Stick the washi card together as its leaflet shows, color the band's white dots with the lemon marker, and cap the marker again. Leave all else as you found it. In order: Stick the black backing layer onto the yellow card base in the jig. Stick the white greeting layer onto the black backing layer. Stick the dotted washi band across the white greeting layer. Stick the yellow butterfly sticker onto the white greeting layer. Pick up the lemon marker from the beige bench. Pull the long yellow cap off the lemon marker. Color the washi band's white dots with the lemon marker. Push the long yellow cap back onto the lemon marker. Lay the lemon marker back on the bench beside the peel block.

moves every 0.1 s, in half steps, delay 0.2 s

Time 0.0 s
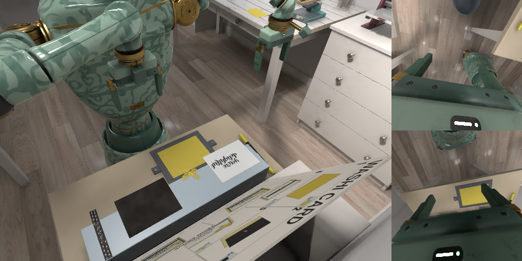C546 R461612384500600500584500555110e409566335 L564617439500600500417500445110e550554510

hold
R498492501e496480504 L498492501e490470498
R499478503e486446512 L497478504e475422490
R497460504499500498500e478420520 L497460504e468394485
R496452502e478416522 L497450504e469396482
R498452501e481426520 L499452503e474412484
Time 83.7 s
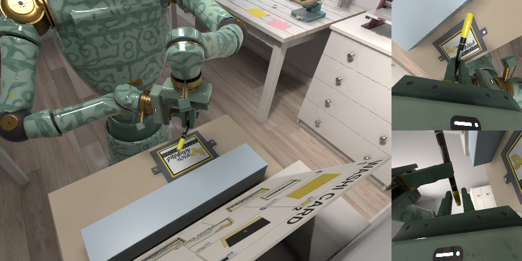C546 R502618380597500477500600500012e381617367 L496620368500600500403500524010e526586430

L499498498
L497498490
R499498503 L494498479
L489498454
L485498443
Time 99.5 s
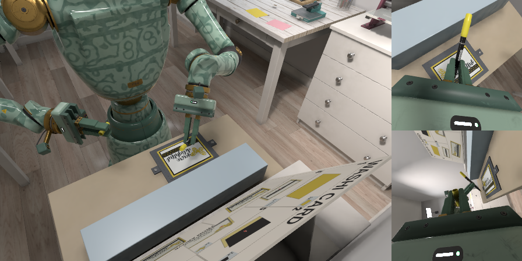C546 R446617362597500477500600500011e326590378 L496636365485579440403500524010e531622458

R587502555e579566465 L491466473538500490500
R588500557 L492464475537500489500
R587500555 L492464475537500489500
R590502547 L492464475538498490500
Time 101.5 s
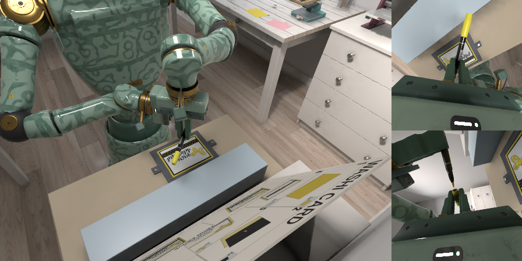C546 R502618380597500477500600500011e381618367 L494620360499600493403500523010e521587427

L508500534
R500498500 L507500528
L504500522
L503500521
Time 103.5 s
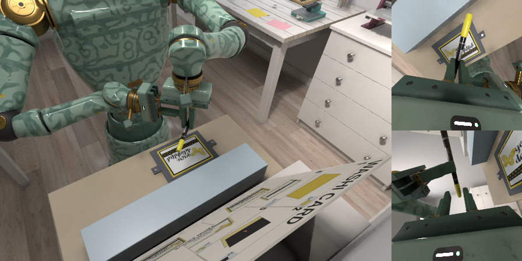C546 R490618383597500476500600500029e370617368 L495621368498600493403500524010e528589432

hold
hold
R466498481
R434498461 L505498502500498500500
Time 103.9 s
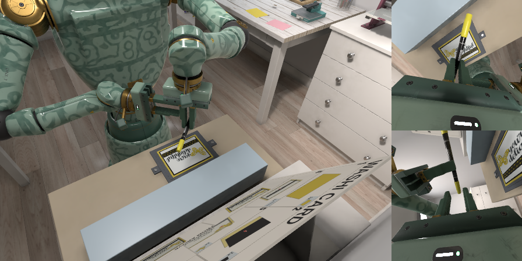C546 R489618383597500476500600500029e368617368 L495621368498600493403500523010e528589432

R418498451 L533504504500486500500
R424500455e412456508 L568512507500472500500
R455500473 L589518508500464500500
R485500492 L590518507500462500500e528514531
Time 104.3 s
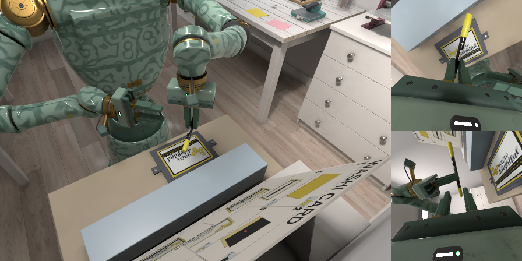C546 R473618374597500476500600500029e350609369 L502622368499600493401500514010e532589435

L590516507500464500500
R500498500 L589516508500464500500
L589516508500464500500
L589518508499464498500
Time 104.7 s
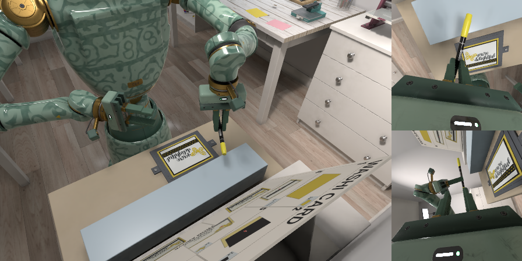C546 R471618373597500476500600500029e348608369 L522626370501600493401500486010e538591441

L589524508499464498500
L583536506497464499500
L564560504498474501500
L539582503499484498500
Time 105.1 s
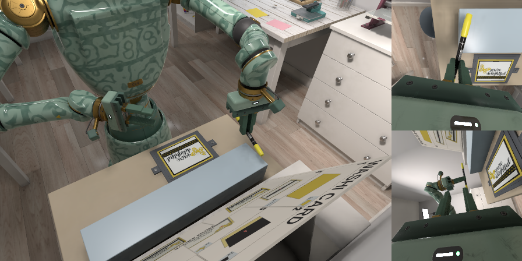C546 R471618373597500476500600500029e348608369 L540632371503600494408500461010e541592445

L519590502499492498500
L504582500
L497560499
L496536500
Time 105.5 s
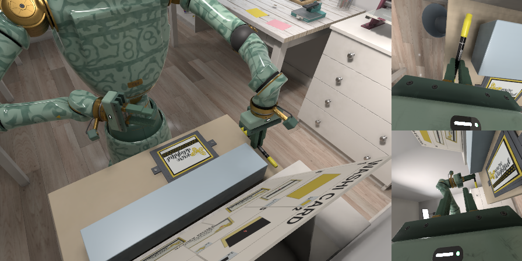C546 R471618373597500476500600500029e348608369 L546649372503600494412500453010e539600447

L498514501
L498504501
hold
hold
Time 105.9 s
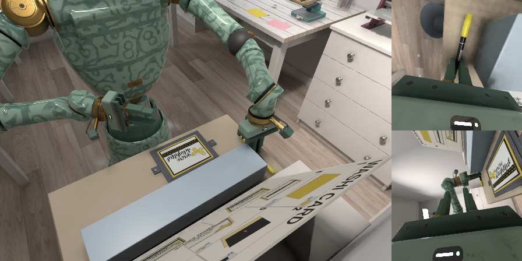C546 R471618373597500476500600500029e348608369 L546654372503600493411500453010e538602447

hold
L498504501500500500520
hold
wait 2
L492498497
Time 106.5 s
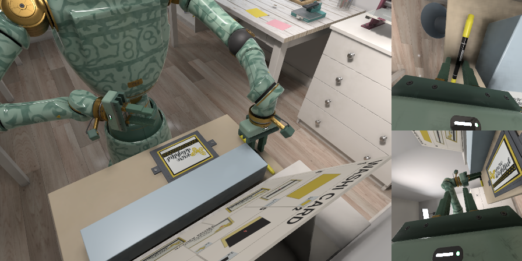C546 R472618373597500476500600500029e348608369 L547654372504600494412500453029e538602448

L493466499
L496426500
L501404502
L501410502
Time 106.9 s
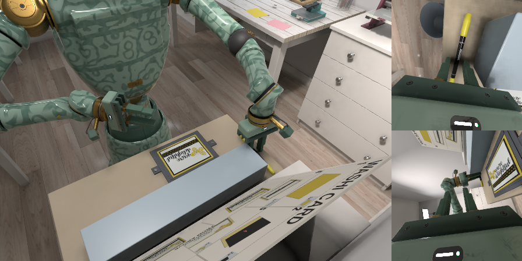C546 R471618373597500476500600500029e348608369 L546649372503600493411500453030e540600447

L498442501
hold
L500496500
hold
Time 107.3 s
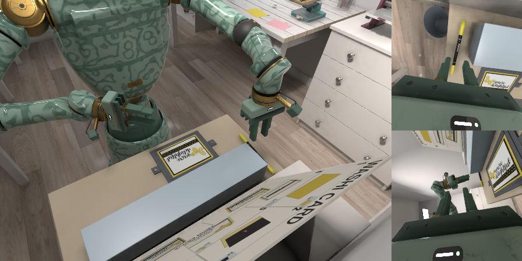C546 R471618373597500476500600500029e348608369 L546634372503600493411500453030e542593447

hold
hold
hold
hold
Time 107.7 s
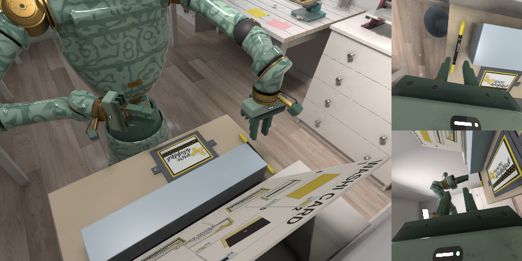C546 R471618373597500476500600500029e348608369 L546634372503600493411500453030e542593446

hold
hold
hold
hold
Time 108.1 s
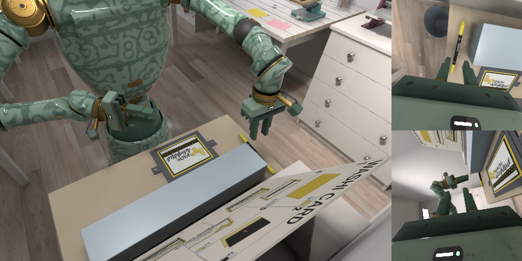C546 R471618373597500476500600500029e348608369 L546634372503600493411500453030e542593446

hold
hold
hold
hold
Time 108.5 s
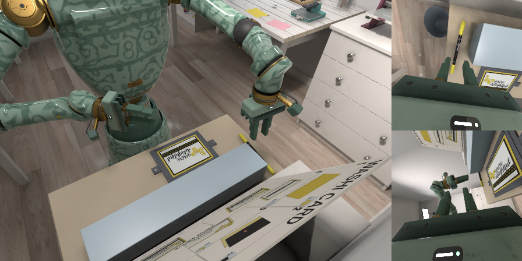C546 R471618373597500476500600500029e348608369 L546634372503600493411500453030e542593446

done
